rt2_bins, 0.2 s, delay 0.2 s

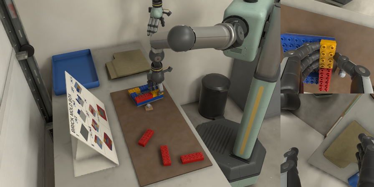R 559 23 233, 0 0 -100, 0 100 0, 126, tips 0 -75 145, 23 74 147, 0 74 147, -23 74 147. L 370 382 59, 2 -2 -100, -84 55 -3, 25, tips 0 21 144, 23 -21 147, 0 -22 146, -23 -22 146. Base. Camera -160 1326 938, 43 -64 -64, -85 -52 -6

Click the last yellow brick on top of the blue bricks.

0 128 128 128 128 128 128 0 128 128 128 128 128 128 128 128 128 128 128 128 129 128 130 128 128 128 203 128 154 141 128 111 134 128 112 133 128 112 134 128 128 128
